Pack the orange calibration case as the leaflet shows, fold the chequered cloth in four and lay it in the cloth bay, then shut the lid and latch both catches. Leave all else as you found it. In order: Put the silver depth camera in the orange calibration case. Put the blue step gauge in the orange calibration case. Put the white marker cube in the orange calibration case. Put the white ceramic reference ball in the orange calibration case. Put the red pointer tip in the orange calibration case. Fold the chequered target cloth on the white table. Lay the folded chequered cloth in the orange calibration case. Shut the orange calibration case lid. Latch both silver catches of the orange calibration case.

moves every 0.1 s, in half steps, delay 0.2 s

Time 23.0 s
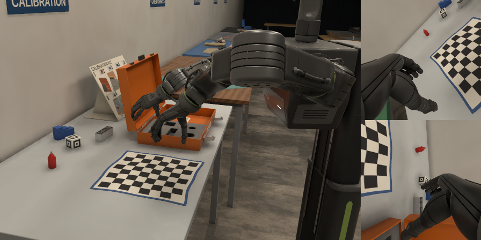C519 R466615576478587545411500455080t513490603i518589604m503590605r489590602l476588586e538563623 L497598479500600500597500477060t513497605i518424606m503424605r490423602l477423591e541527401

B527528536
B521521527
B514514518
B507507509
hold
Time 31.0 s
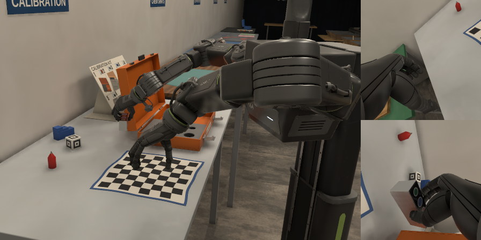C519 R457615579489586550402499481025t513522604i517559605m503560605r489556602l477556592e535551612 L490597446500600500600500491060t513497605i518424606m503424605r490423602l477423591e544527378

R623498529498460496500e620416516
R619498541498462496500e622414506
R618498549500464497500
R612498553500466497500
R599498548500472497500
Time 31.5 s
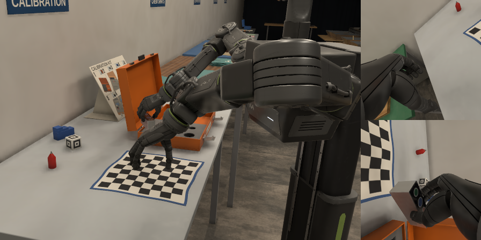C519 R480615584477586545410499456025t513522604i517559605m503560605r489556602l477556592e558534615 L490597446500600500600500491060t513497605i518424606m503424605r490423602l477423591e544527378

R580498539498478499500
R554498525498486499500
hold
R514500505
hold
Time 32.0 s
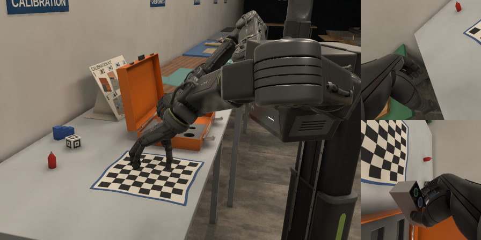C519 R494615591471587541418499443025t512522604i517559605m503560605r489556602l477556592e574526612 L491597446500600500600500491060t513497605i518424606m503424605r490423602l477423591e544527379

hold
hold
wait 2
B500498498
B498492492
B496483483
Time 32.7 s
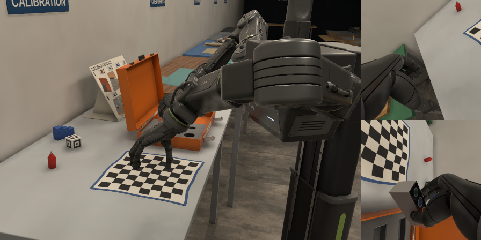C519 R494615591472587541418500443025t512522604i517559605m503560605r489556602l477556592e574526612 L491597446500600500600500491060t513497605i518424606m503424605r490423602l477423591e544527379

B494474474
B492465466
Rm500494498r501497499 B490457458
B488450451
B486445444
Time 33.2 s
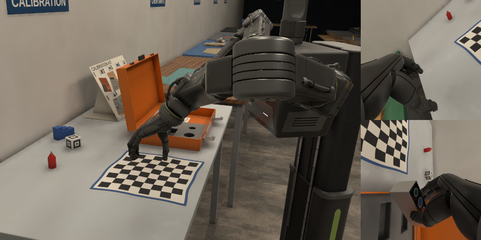C519 R502615611475587543413500450025t512522604i517559605m503560605r489556602l477556592e586526628 L487597466500600501599500483060t513497605i518424606m503424605r490423602l477423591e532527399

B484441440
B483437436
B483435434
B483434433
B483434434
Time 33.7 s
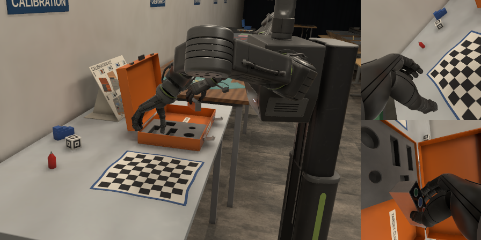C519 R530615658485587547405500469025t512522604i517559605m503560605r490556602l477556592e617526658 L485597520500600500593500463060t513497605i518424606m503424605r490423602l477423591e515527445

B483436436
B484439439
B485444443
B487449449
B489456456
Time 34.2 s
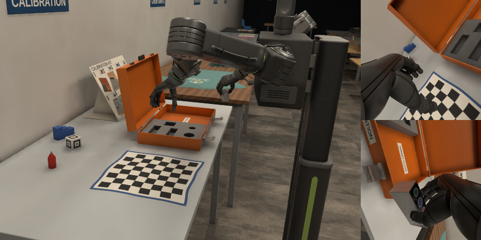C519 R571615702496587549400500492025t512522604i517559605m503560605r490556602l477556592e654526681 L495597578500600500582500443060t513497605i518424606m503424605r490423602l477423591e508527496

B492463463
B494471471
B496480480
B497490490
hold
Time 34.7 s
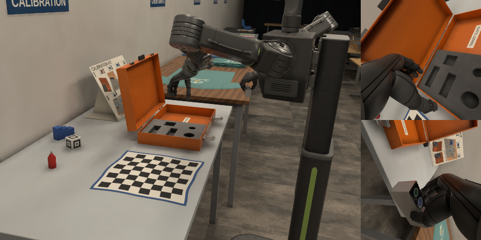C519 R600616723502587550400500505025t512522604i517559605m503560605r490556602l477556592e677526690 L508597610500600500573500432060t513497605i518424606m503424605r490423602l477423591e509528525

hold
hold
hold
hold
Ri500488497m501493497r500497499
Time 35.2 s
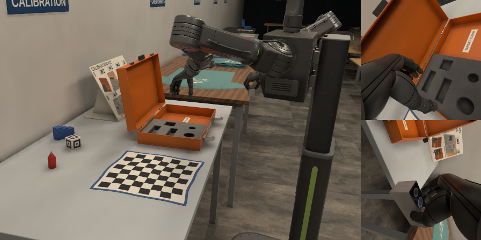C519 R602615723503587550400500506025t512522604i517559605m503560605r490556602l477556592e678526690 L509597612500600500573500431060t513497605i518424606m503424605r490423602l477423591e509527526

hold
hold
hold
hold
hold
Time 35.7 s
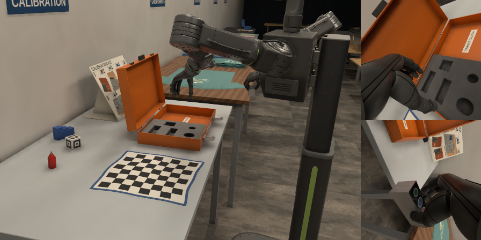C519 R602615724503587550400500506025t512522604i517559605m504559605r490556602l477556592e678526690 L509597612500600500573500431060t513497605i518424606m503424605r490423602l477423591e509527526

R488498489500494500500
R469498477500484500500
R442498460500472500500
R422500447500462500500
R406498438502454501500
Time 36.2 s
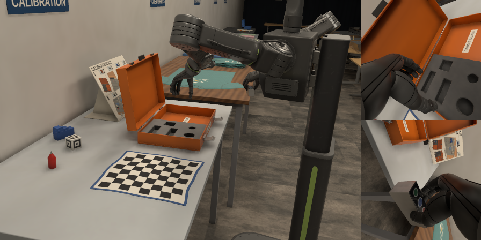C519 R598615721500587550400500500025t512522604i517559605m504559605r490556602l477556592e676526693 L509597612500600500573500431060t513497605i518424606m503424605r490423602l477423591e509527526

R400500434502450501500
R397498431502448501500
R397500431500448500500
R397498431500448500500
R397500431499448502500
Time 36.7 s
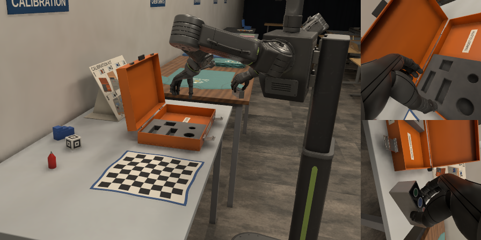C519 R578616710484586548405500468025t512522604i517559605m504559605r490556602l477556592e664530703 L509597612500600500573500431060t513497605i518424606m503424605r490423602l477423591e509527526

R395498433499450502500
R397498434499450502500
R399498435500450503500
R400498436500450503500
R402498438500448503500e453658513
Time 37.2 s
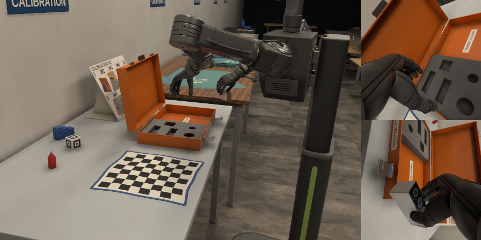C519 R557616697470587540421501438025t512522604i517559605m504559605r490556602l477556592e650540713 L509597612500600500573500431060t513497605i518424606m503424605r490423602l477423591e509527526

R402498438499448502500e437668501
R401496435499446502500
R400496434499446502500
R400498434500446503500
R401500435500448503500
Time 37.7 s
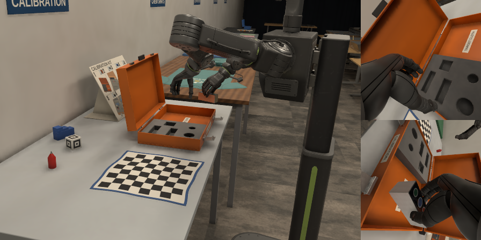C519 R538616685458587527446500416025t512522604i517559605m504559605r490556602l477556592e638570714 L509597612500600500573500431060t513497605i518424606m503424605r490423602l477423591e509527526

R406518436502452501500
R414538441502458501500
R433554456502472501500
R457558468500484500500
R477542483
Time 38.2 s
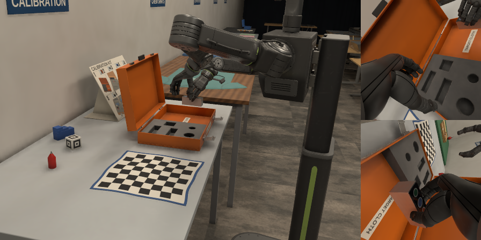C519 R519621674451586513475500403025t512522604i517559605m504559605r490556602l477556592e616586708 L509597612500600500573500431060t513497605i518424606m503424605r490423602l477423591e509527526

R493524492
hold
Rt501519494
hold
R501498498
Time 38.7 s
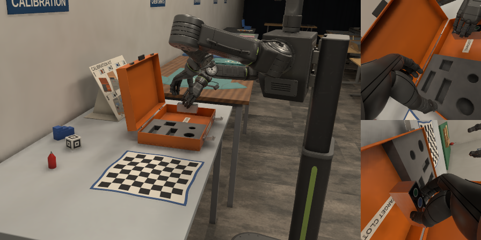C519 R516627672451586511477500403025t513522604i517559605m504559605r490556602l477556592e613589706 L509597612500600500573500431060t513497605i518424606m503424605r490423602l477423591e509527526

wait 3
R503498500
hold
hold
R501514498502500501500
R501532498
R500554497504498501500
R500566497506498502500
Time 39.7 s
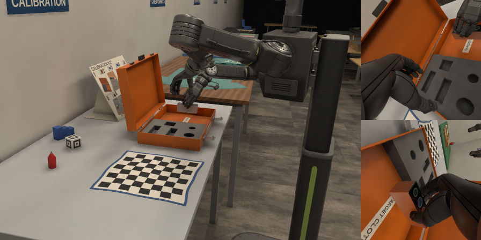C519 R516628672451586512477500403025t513522604i517559605m504559605r490556602l477556592e613590705 L509597612500600500573500431060t513497605i518424606m503424605r490423602l477423591e509527526

R500562497
R502552497t501515496i500491498m500495498r500498500
R501536498t500505499i500497499m500498499r500499500
R503526500t500499500i500501500m500501500r500501500l500501500
Rt500499500i500501500m500501500r500502500l500502500
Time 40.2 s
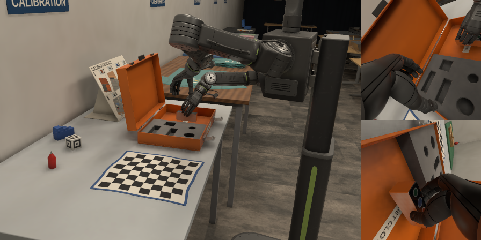C519 R516639672450585513478502402025t513521604i518559605m504559605r490556602l477556592e613594703 L509597612500600500573500431060t513497605i518424606m503424605r490423602l477423591e509527526

Rt500499500i500502500m500502500r500503500l500503500
Rt500498500i500502500m500503500r500503500l500503500
R501500498t500493500i500506500m500506500r500507500l500507500 L502500501i500502500m500503500r500503500l500505501
Rt500492500r500509500l500509500 L503504512500508500500t500498500i500504500m500505500r500505500
R501496498t500494500r500507500l500508500 L504512528500516500500m500505500r500505500
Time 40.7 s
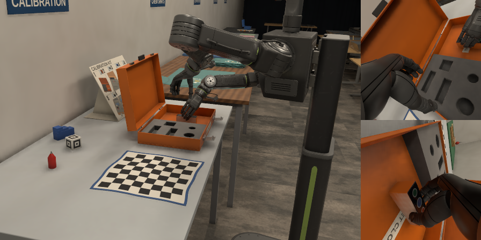C519 R516642672450585514478503402031t513518604i518562605m504562605r490559602l477559592e613595702 L509597612500600500573500431060t513497605i518424606m503425605r490424602l477423591e509527526

R501480498 L508522553500528500500i500504500r500504500
R503456500 L510530574500540500500t500497500i500503500m500502500l500501500
R506420499501502498500 L511536590502548501500e485514581
R513394499499504494500t500498500i500502500m500502500r500503500l500503500 L512538598502552501500e488514588
R534390501493510485500t500497500i500503500m500503500r500504500l500504500 L512538598502552501500t500497500
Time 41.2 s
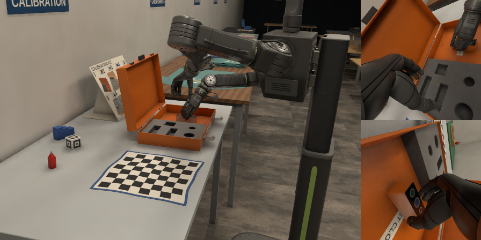C519 R516638672450585514478503402042t513512604i518567605m504567605r490567602l477568592e613593704 L510601620501600499561499421052t513495605i518430606m503430605r490430602l477428592e507529535

R557404500488516476500i500503500 L512538598502552501500t500500499
R578432503485522469500 L512538598503552500500t500493500i500505500m500502500
R589458501483524463500 L512538596503554500500t500499500i500500499m500500499
R595474503481526461500 L512538596503554500500i500499500m500499500
R596482501480526460500 L510536594503554502500m500499500
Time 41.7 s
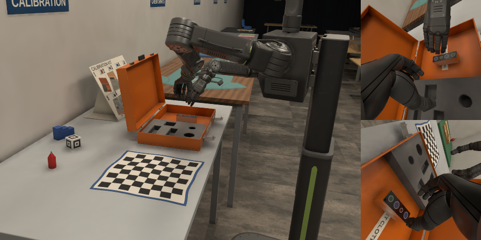C519 R524621672461591513470501405048t513509604i518570605m504569605r490570602l476572592e618584710 L512609640500600499530499405046t513490605i518432606m503431605r490430602l477429592e506532553

R593484502481526461500 L508534593503552502500e508560583
R589486501480524463500 L508534593503552502500
R585486503480522463500 L510542592503550500500
R582486503481522466500 L509552589503548500500
R582486503479522467500 L510558574503536500500
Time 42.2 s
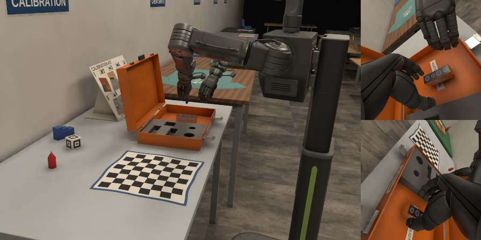C519 R543618673487599505454499411048t513509604i518570605m504570605r490570602l476572592e629576713 L513616658500600499495499400048t513491605i518430606m503430605r490430602l477429592e508543569

R582488503479522467500 L508556556503524500500
R580488502478522469500 L508542533
R579488501480522470500
R569490501483520473500
R556490502487516478500
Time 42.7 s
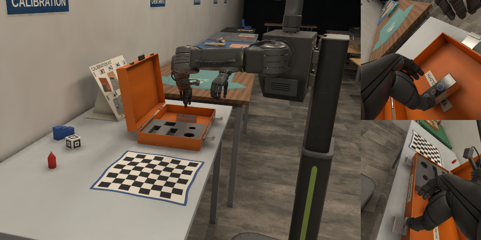C519 R559615673508599492441498419048t513509604i518570605m504570605r490570602l476572592e640564715 L515626671500600499475499403048t513491605i518430606m503430605r490430602l477429592e512558579

R537494500491510486500
hold
hold
hold
hold
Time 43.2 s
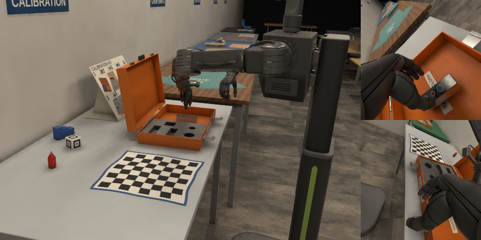C519 R568614673518597483434500425048t513509604i518570605m504570605r490570602l476572592e644556715 L515627672500600500475500403048t513491605i518430606m503430605r490430602l477429592e513559579

L502516497t500498500i500502500m500502500r500502500l500502500
L502536497500498500500t500495500m500501500
L504558498t500499500m500502500e514536515
L504570498500496500500t500495500i500503500m500502500r500505500l500505500
L504568498t500489498i500507499m500505499r500506500l500506500
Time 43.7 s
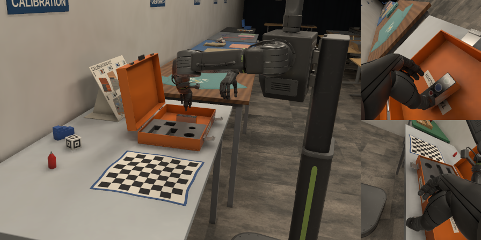C519 R569614674519597483434500425048t513509604i518570605m504570605r490570602l476572592e644556715 L515631671500600500475500403044t513488605i518432606m503432605r490431602l477430592e513561580

L504558498502498501500t500496500i500504500m500504500r500504500l500504500
L502538497t500494500i500508500m500509500r500507500l500505500
Li500504500m500510500r500505500l500505500
Li500505500m500505500r500505500l500505500
Lt500501500i500506500m500499500r500505500l500505500
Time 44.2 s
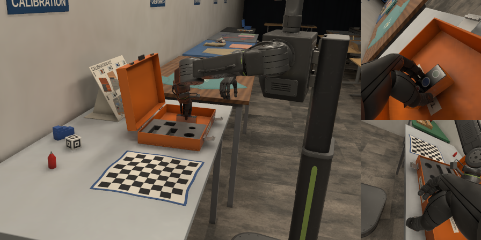C519 R568614674518597483434500425048t513509604i518570605m504570605r490570602l476572592e644556715 L516642672500600500477500403028t513481605i518440605m503441605r490440602l477438592e516568582

Li500503500
Lt500490498i500503499m500503499r500501500l500504500
Lt501480495i500506498m500506499r500502499
L501496498t502474492i500509497m500508498r500503499
L501480498t502477492i500511497m500506498
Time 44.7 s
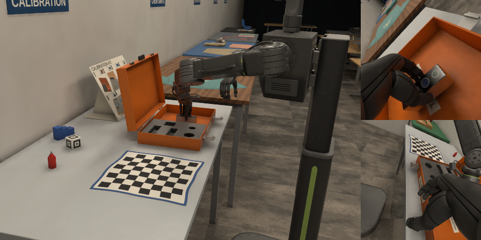C519 R568614674519597483434500425048t513509604i518570605m504570605r490570602l476572592e644556715 L515642672500600500477500403026t513480605i518442605m503442605r489442602l477444592e516568582

L501456498t501477493i499512497m500507498l500501500
L501418498t500478493e482444491
L501388496500498500500e477422488
L495372486500490500500e473402475
L486376475500480500500e473400465
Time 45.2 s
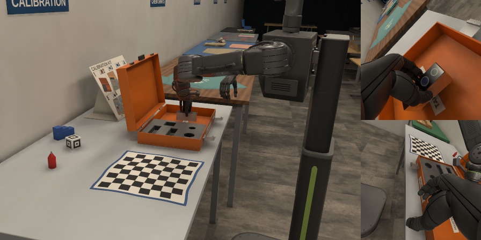C519 R568614674519597483434500425048t513509604i518570605m504570605r490570602l476572592e644556715 L515633672500600500477500403025t514479604i517441605m503442605r489443602l476445592e514561580

L476408462500468500500e478404462
L467444451501460498500
L462474444500454497500e487436461
L461488442500450497500e486460458
L461494442501450498500t499478493e486476455
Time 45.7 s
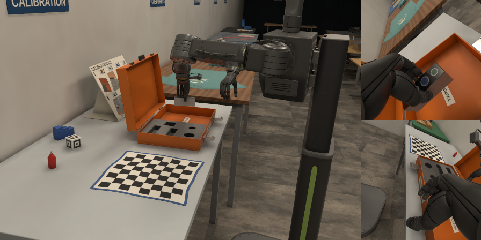C519 R568614674519597483434500425048t513509604i518570605m504570605r490570602l476572592e644556715 L510617665500600500497500400024t514479604i517441605m503442605r489443602l476445592e509543573

L463496443500450500500e485494449
L461498442500450500500
L461498442500448500500
L460496443500448500500
L462496444500448500500
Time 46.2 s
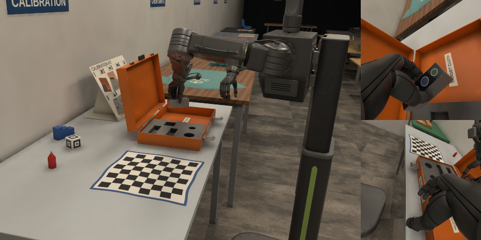C519 R568614674519597483434500425048t513509604i518570605m504570605r490570602l476572592e644556715 L503616654500600500530500405024t514479604i517441605m503442605r489443602l476445592e506541563

L462496444500448500500t498478493
L463498445500448500500
L463500445500450500500
L463500445500450500500e496504475
L465498447499450502500e497502480
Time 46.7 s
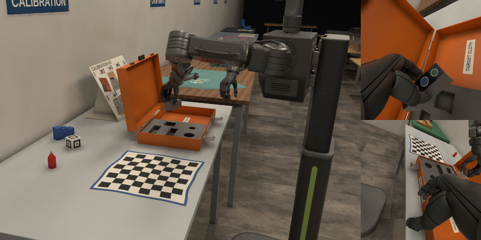C519 R568614674519597483434500425048t513509604i518570605m504570605r490570602l476572592e645556715 L495616644500600501561500421025t513479604i517442605m503442605r489443602l476445592e505542555

L464498448499450502500e499496482
L465498449499450502500
L464498448500450500500
L465498447500448500500
L465504447500450500500
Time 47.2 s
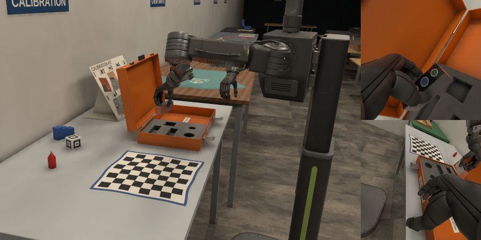C519 R568614674518597483434500425048t513509604i518570605m504570605r490570602l476572592e645556715 L487616634500600500584500446025t513479604i517442605m503442605r489443602l476445592e504542551

L465526447500454500500
L465550449499462502500
L471564459499474502500e497536500
L480564470e500534500
L491546481500494500500e500522507
